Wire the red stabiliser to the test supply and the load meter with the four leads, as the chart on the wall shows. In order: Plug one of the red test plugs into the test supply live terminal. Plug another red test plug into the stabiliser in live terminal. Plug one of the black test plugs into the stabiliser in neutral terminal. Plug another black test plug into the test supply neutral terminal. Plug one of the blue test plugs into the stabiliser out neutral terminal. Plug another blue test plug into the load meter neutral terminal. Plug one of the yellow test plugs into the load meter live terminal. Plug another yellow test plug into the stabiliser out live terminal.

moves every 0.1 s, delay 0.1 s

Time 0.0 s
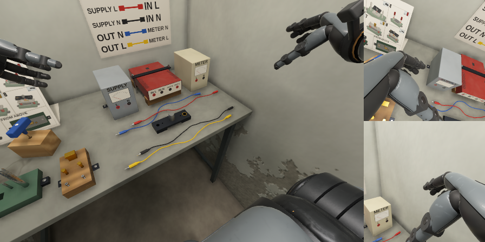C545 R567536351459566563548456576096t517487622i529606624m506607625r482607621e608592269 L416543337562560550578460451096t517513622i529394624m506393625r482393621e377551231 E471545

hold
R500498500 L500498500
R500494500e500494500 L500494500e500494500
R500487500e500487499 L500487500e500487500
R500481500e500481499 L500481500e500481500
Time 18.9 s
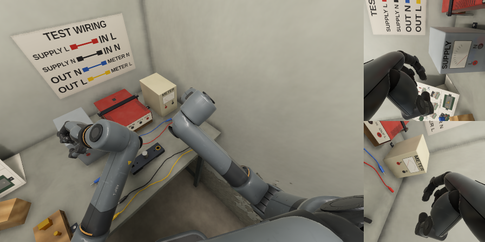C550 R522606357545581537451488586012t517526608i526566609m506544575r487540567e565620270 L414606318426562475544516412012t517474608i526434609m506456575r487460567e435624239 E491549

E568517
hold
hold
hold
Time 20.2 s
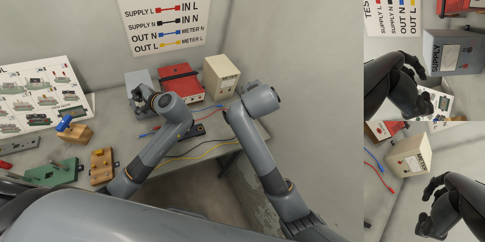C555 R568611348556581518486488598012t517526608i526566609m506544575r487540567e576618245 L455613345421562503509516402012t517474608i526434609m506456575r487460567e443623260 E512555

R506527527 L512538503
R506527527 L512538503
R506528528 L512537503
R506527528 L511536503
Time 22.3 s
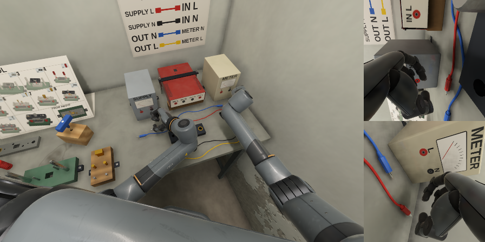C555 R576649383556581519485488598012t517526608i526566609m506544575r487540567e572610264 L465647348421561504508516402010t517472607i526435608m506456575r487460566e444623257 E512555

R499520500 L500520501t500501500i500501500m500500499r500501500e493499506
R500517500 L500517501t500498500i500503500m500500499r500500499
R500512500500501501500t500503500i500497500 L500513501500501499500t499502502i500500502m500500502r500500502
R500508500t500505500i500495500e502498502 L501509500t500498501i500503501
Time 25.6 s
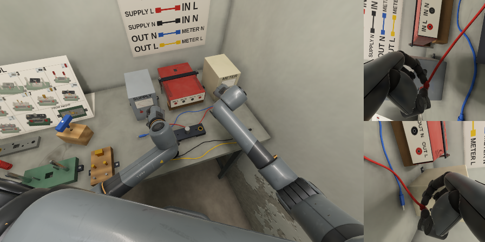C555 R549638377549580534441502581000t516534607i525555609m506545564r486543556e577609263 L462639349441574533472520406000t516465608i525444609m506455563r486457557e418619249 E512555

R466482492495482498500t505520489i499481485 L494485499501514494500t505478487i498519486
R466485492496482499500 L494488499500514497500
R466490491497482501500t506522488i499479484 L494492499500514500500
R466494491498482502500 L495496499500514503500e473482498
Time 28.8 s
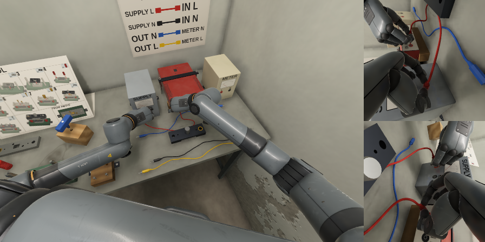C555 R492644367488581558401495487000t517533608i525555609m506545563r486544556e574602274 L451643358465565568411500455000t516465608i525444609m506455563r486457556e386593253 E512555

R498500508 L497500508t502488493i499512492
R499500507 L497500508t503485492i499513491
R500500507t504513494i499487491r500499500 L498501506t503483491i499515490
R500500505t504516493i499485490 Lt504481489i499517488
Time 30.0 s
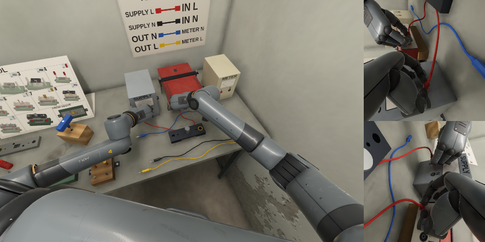C555 R491644371485581557401491486000t517533608i525555609m506545563r486543556e572601277 L450643360463564567411495455000t516466608i525444609m506455563r486457556e386592258 E512555

R500501508498501506500 L497501509498500507500
R500501509498500506500 L496501509498500507500
R500501510498500506500 L495501510498500506500
R499501511499500506500 L495502511498500506500
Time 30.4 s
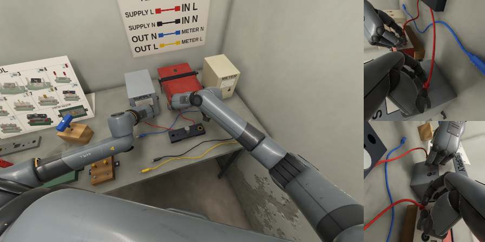C555 R491644372478581554403482487000t517533608i525555609m506545563r486543556e571601278 L450643361457563565411486456000t516466608i525444608m506455563r486457556e385590263 E512555

R499501512499500506500 L494502512498500507500
R499501512498501506500 L494502511498500506500
R500501510498501505500 L494501509498499505500
R500501511499500504500 L494501510499499504500
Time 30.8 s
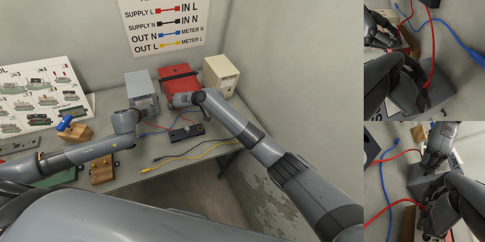C555 R490644373471580552404473488000t518533608i525555609m506545563r486543556e570601278 L450643362452561563413477456000t516466608i525444608m506455563r486457556e386589267 E512555

hold
Rt503523487i498480485
L494502510500500501500
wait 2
R500501508 L495501507
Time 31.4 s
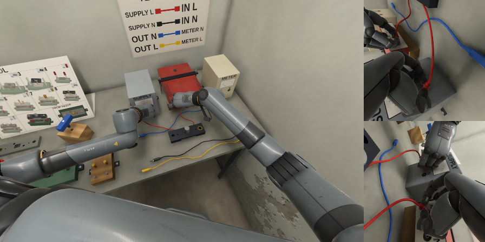C555 R490644373469580551405472487000t518533608i525555609m506545563r486543556e570601278 L450643363451561563413476456000t517466608i525444608m506455563r486457556e386589268 E512555

R501501504 L496501504
R502501501500501500500 L497501500
R503501498 L498501496
R503500498 L499501496
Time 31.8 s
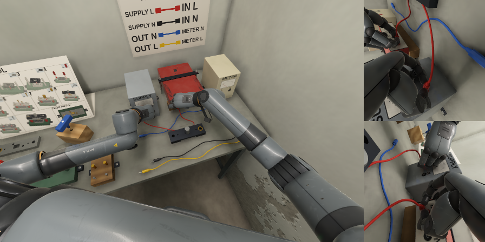C555 R491644371469580552405471488000t517534608i525555610m506545563r486543556e571602275 L450643361451560563413476456000t516465608i525444608m506455563r486457556e386589266 E512555

R503500498 L500501496
hold
Rt506521487i498478482
hold
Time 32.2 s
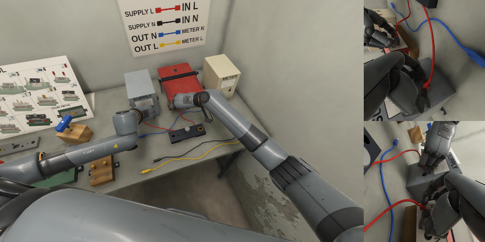C555 R491644370469580552405471488000t515535608i525556610m506545563r486543556e572602274 L450643360451560563414476456000t516465608i525444609m506455563r486457556e386589265 E512555

hold
R501500500t503511494i499488492 L499501498t502488494i499511494
R500500501t500501500i500499500 L498501500t501500500i500501500
Rt500499500i500501500 Lt500501500i500499500
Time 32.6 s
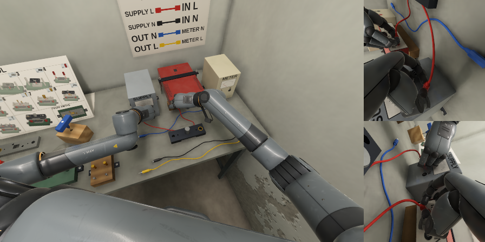C555 R491644371470580552405471488000t515535608i525556610m506545563r486543556e572602275 L450643360451560563413476456000t515465608i525444609m506455563r486457556e386589266 E512555

Rt500498500i500502500 Lt500502500i500498500
R500500501t500497500i500502500 Lt500503500i500498500
Rt500496500i500503500 Lt500504500i500497500
R501498498t501494500i501508499m500499504r500499504 L501498497t501505500i501494500m500501504r500502504
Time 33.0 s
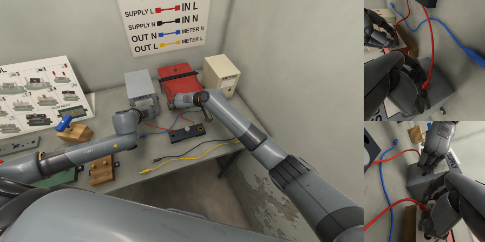C555 R491644371470580552405472488003t515532608i525559611m506545563r486543556e572602275 L450644360451560563414475456004t515468608i525441609m506455563r486457556e386589265 E512555

R503496494t501500500i500503499m500499507r500499505 L503496494t501501500i500497499m500501505r500501505
R507493490500501500500t501498500i500504499m500498507r500499505 L506494489500499499500t501503500i500497500m500501507r500501505
R512491487500503500500t501499500m500500506r500499505 L509493486501497498500m500500506r500501505
R518491486500507500500m500500505r500499505 L510493483501494496500m500500505r500501505e502507493
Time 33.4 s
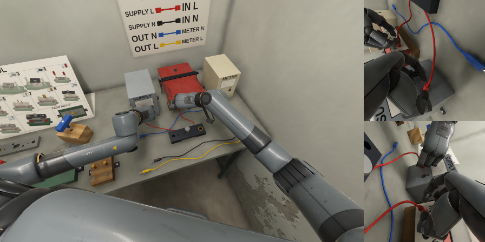C555 R494642368470580552405472489007t516530608i525564609m506543570r487541562e575603273 L451642357451561562414476455008t516471608i525437609m506456570r487458561e386589264 E512555

R523493486500510499500 L510494481501491494500t501501500i500499500m500500504r500501504
R527495488499513499500r500500502 L509495481501488492500
R530496489499516499500t500499500 L507496483502486491500
R532498490500517499500m500500501 L506497484502485490500i500499500r500500501
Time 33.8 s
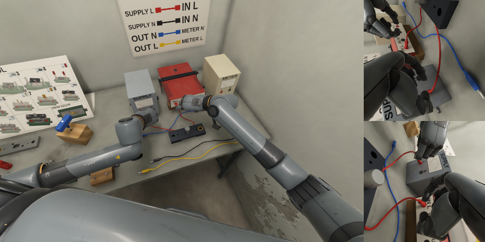C555 R504639363480581555404473506009t517528608i526565609m506543574r487541566e582607263 L455639349448565556419485443010t517472608i526435609m506456575r487459566e387593260 E512555

R532498491500517499500i500501500 L506497484502485490500t500501500
R532499491499517499500 L506497483502485490500
R532499491499517499500t500499500 L506498483502485490500i500499500
R532499491500518498500 L506498484502485490500
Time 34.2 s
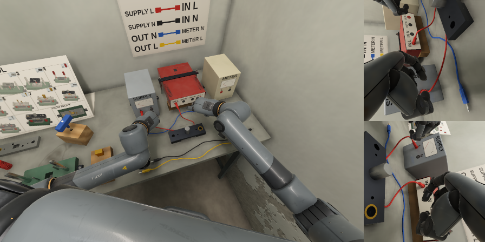C555 R519638359496582558408474530010t517528608i526566609m506543575r487541566e585613250 L457638341447571546433499426011t517473608i526435609m506456575r487459567e393601252 E512555

R531499491500518498500 L506498484502485490500
R531499491499517498500 L506498483502485491500
R532500492499517498500 L506499483502485493500
R532503492499518498500 L506500484502484496500e520514492
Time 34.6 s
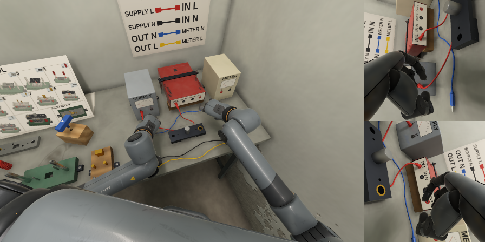C555 R535637355514582555420477556011t517527608i526566609m506543575r487541566e580619236 L461638333449578536455511412012t517473608i526434609m506456575r487459567e402609243 E512555

R532504492499518498500 L507503483501484499500
R532506492498517497500 L507504484501484503500
R531507492498517497500 L508505484501483505500
R532507492498517497500e479506487 L508506483501483506500
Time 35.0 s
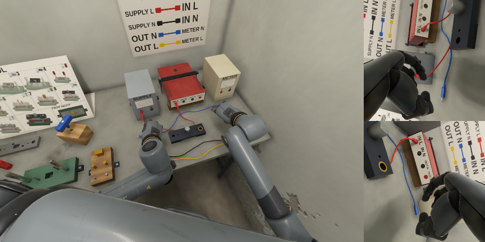C555 R548639352528583549434480573011t517527608i526566609m506543575r487541566e575621229 L463639326441577526474513404012t517473608i526434609m506456575r487459567e409614242 E512555

R532508492498517497500 L509506483501483507500
R532508492498518497500e487503492 L508506483501483507500e537513496
R531507493499518497500e498500495 L507506484501483506500e539511490
R532507493499517497500e499500497 L507506483501483506500e536508492
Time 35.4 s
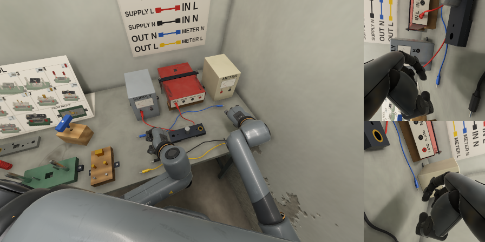C555 R564642347544582536458484589011t517527608i526566609m506543575r487541566e568623224 L466642317429570509501514401012t517473608i526434609m506456575r487459567e428622239 E512555

R532507493498517497500e502500499 L507506483501483507500
R528505494498515498500e506499501 L507505485500485506500
R523504495499513498500e504499501 L506504488500487505500e526502496
R517503496499509498500 L504503492500490503500e522501492
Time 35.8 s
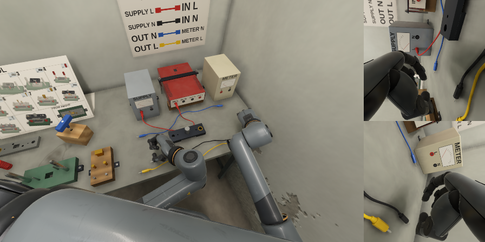C555 R575644345553582524476487596011t517527608i526566609m506543575r487541566e569623224 L469643311423564494520516403012t517473608i526434609m506456575r487459567e437623239 E512555

R511502497500506499500 L502503494500494502500e515500492
R506501499 Le507500495
hold
L499500500500500500500
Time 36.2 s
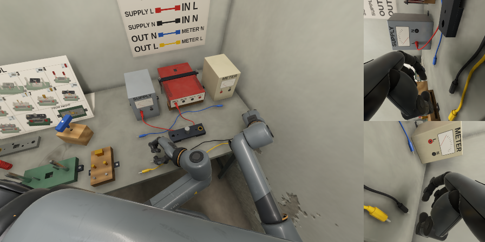C555 R579645344555581520483487598011t517527608i526566609m506543575r487541566e569623224 L469644309422562489527516405012t517473608i526434609m506456575r487459567e444623236 E512555

L500500500
Lt500499499i500501499
R500503500 L500503500500501500500t500499500i500502500
R500507502 L500507499500502500500t500498500i500502500
R499513503499501500500 L500513498500504500500t500498499i500502499r500500499
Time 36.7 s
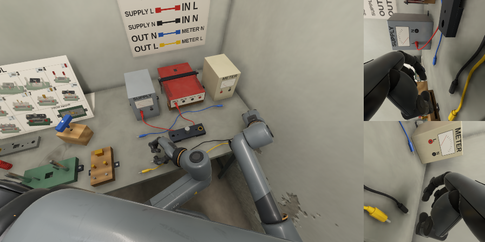C555 R579646344555581520483487598011t517527608i526566609m506543575r487541566e569623224 L469645308422562489526516405011t517472607i526435609m506456575r487459567e444623236 E512555

R499517504 L501517497500506500500t500499500i500501500r500501500
R500520504 L500520497500506500500t500499499i500503499r500500499
R500520503 L500521498500505500500t501496499i500505498m500500497r500500497
R501517501 L501518499500503500500t500501500i500499500m500500501r500500501
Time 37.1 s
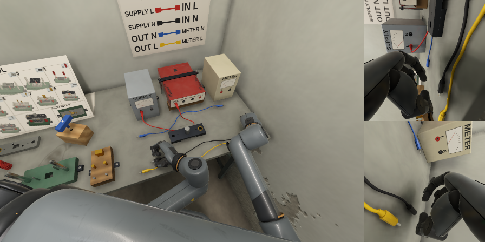C555 R579653345555581519484488598011t517527608i526566609m506543575r487541566e568623225 L470651308421561495519516403008t517471607i525437609m506456575r487460566e441623234 E512555

R501514501t501503500i500497500 L501514499t500500501i500501501m500500501r500500501
R501510500t501505500i500494500 L500509500t500498501i500503502r500500502
R500505500 L500505500
R500503499i500494500 L500502500t500496500i500505500
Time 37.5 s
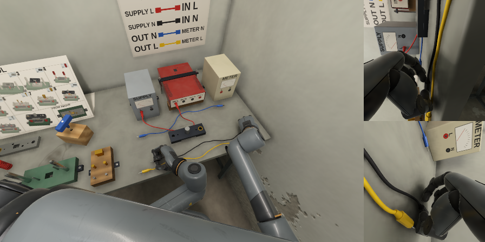C555 R580658346555581519484488598006t517530608i525562609m506543575r487541566e567623225 L470658307421561497517516403004t518469608i525441609m506456575r487460567e440623233 E512555

Ri500494500 Lt500496500i500506500
Rt500501500 Lt500500499i500501499
Rt500502500i500494500 Lt501492496i499509495m500500498r500500498
Rt500504500i500495500 Lt503483491i499516489m500500497r500500497
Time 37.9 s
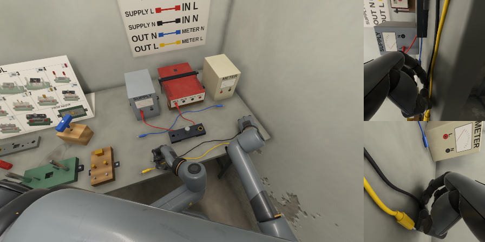C555 R579658346555581519484487598002t518532608i525557609m506543575r487541566e567623226 L470658308421562497517517403001t517467608i525443609m506456575r487460567e440623233 E512555

R501502499499501499500t500500499i500499499 L500499500t504477488i498520486m500500497r500500497
R501497499t501508496i499493495m500500498r500500499 L500494500m500500497r500500497
R501491499t502516491i499485489m500500497r500500497 L500488500t505479488i499519487m500500497r500500497
R501485499t503518490i499483488m500500497 L500485500t504484491i499516490m500500497r500500497
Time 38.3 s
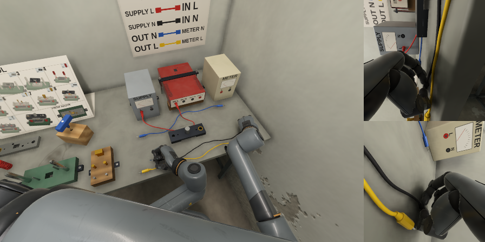C555 R579658346556581518485488598000t517533607i525556609m506544575r487541566e567623226 L470657307421561497517516403000t515465608i525444609m506456571r487460563e440623233 E512555

R500485499t503514493i499486491m500500497r500500497 L500485500t504488494i499512493m500500497r500500497
R499491500t503509496i499490494m500500497r500500497 L500491500t504490495i499510494m500500497r500500497
R499496501i499491494m500500497 L500497500m500500497
Rm500500497r500500497 Lm500500497r500499498
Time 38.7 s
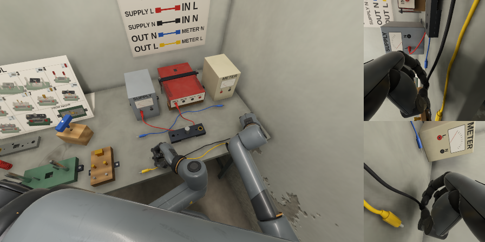C555 R580653346556581518485488598000t516534607i525556609m506544570r487541562e567623226 L470652308421562497517516403000t515465608i525444610m506456567r487460559e440623233 E512555

Rm500500497
Rm500500497r500501497 Lm500499498r500499499
hold
R500500500500499500500m500500497r500501498 L500500500500501500500r500499499
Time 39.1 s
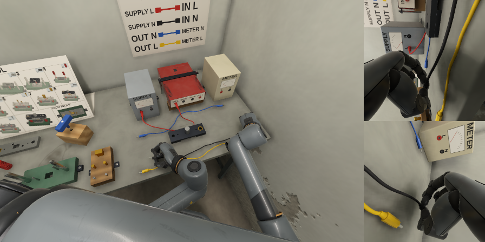C555 R579653346556581518485488598000t517534607i525556609m506544567r487541559e567623226 L470652307421561497517516403000t516466608i525444610m506456564r487459557e440623233 E512555

R497498501500497500500 L500498502500502499500
R492495502499495500500 L499495504500504498500
R485490504498492500500m500501499r500501499 L499492508501507497500
R479486505498488500500 L498489512501511496500
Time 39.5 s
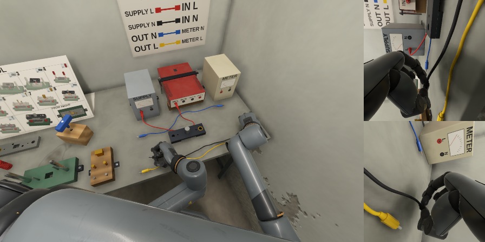C555 R577651346555581520479489597000t517534607i525556609m506544564r487542557e569623227 L469650309422563500513516402000t516466608i525444610m506455564r486458557e437623233 E512555

R473483507497485500500 L497486515501513494500
R470480507496483500500 L497484517501515493500
R468479508496481500500t503510495i499489493 L498483519502516493500t503487493i499512492
R469479508496481500500t503512494i499488491 L498483519502516493500t503485492i499514491e471493506
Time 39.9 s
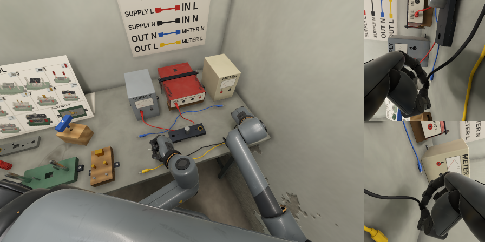C555 R567645349551582528461493592000t517534607i525556609m506545563r486543556e572622230 L469645315429569514497517401000t516466608i525444610m506455564r486458557e430621233 E512555

R469479508497482500500t504514493i499486490 L497483518501516493500t504483491i499516489
R469479508497482500500t504517491i499484488 L497483518501516493500t505481489i499518487
R469480508496482501500t505519490i499482487 L497483518501516494500t506479487i499519485
R470481509496482501500t505521488i499480485 L497484519502516495500i499520484
